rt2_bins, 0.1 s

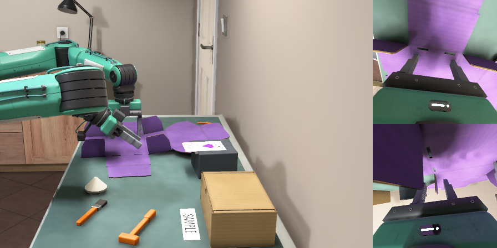R 608 -86 60, 78 -10 -62, 12 99 -1, 45. L 602 90 27, 0 0 -100, 99 -13 0, 84. Base. Camera 359 -1394 518, 29 91 -29, 96 -29 2

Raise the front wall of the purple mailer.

0 109 130 130 128 128 128 151 128 128 128 128 128 128 60 128 128 128
